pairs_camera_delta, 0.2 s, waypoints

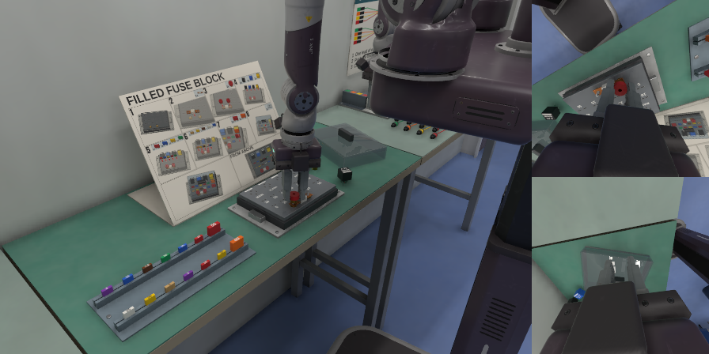R 329 -215 1243, -1 87 49, 73 34 -59, 26. L 62 35 924, -1 87 50, -99 7 -15, 23. Base. Camera 554, 1 -87 -49

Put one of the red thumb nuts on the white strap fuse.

R: position x=+0 y=+0 z=+0 | L: position x=+1 y=+0 z=+0 rotation rx=-0.2 ry=+22.7 rz=+12.8 grip=-23 | base forward=+0 left=+0 turn_left=+0.0
